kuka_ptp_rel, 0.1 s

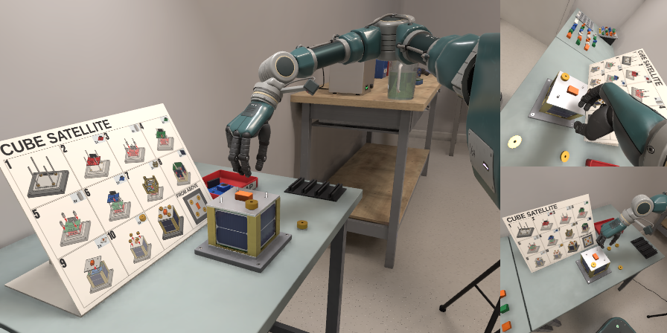R joints 116 64 -123 111 116 -44 -32, 490 -168 150, 1 1 -100, 43 90 1, 29, tips 15 25 124, 23 69 125, 6 69 125, -10 41 63, -21 39 58. Torso joints 630. Base. Camera 269 620 420, 26 -91 -31, -96 -27 -1

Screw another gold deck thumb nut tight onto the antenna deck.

PTP_REL {A1 -1.21, A2 1.80, A3 -0.14, A4 -1.15, A5 -1.69, A6 0.81, A7 0.96}
SET_ring({ring_x 0.0, ring_y 0.1, ring_z 1.2})
SET_little({little_x -0.6, little_y -0.1, little_z 1.5})
SET_torso({t1 -0.9})
